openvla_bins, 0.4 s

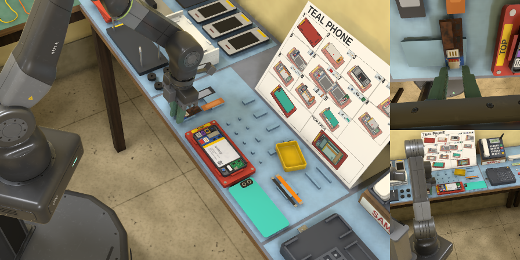R -51 -41 1439, -12 70 70, 55 63 -54, 22. Base. Camera 1087, 0 -65 -76

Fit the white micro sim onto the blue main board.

129 128 128 128 128 128 43 128 128 128
